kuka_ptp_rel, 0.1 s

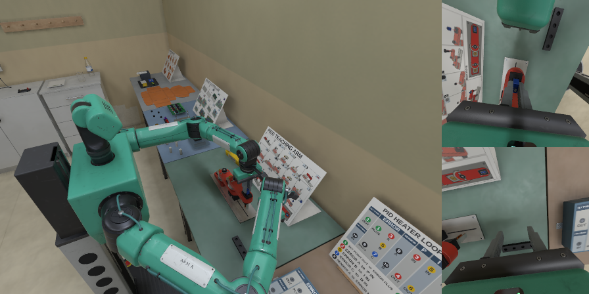R joints 82 57 -80 106 87 -95 -131, 566 -315 912, 0 0 -100, 0 -100 0, 53. L joints 90 -5 -80 76 87 -100 -10, 555 -158 977, 1 2 -100, -100 0 -1, 11. Torso joints 560. Base. Camera 183 -775 1713, 32 75 -58, 91 -42 -4

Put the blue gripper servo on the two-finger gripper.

L: PTP_REL {A1 -0.12, A2 0.07, A3 -0.07, A4 0.03, A5 -0.10, A6 0.08, A7 -0.06}
L: GRIP(0.2)
